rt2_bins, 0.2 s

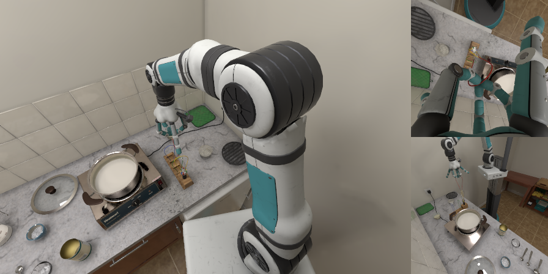R 494 217 438, -13 -1 -99, 16 99 -3, 3, tips 0 -9 133, 107 -34 135, 6 7 134, -7 7 133, -110 -36 132. Base. Camera 16 175 1001, 61 -11 -79, -18 -98 0

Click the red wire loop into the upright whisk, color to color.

0 127 126 125 128 128 127 255 128 128 128 128 128 128 128 128 128 128 128 128 128 128 128 128 128 128
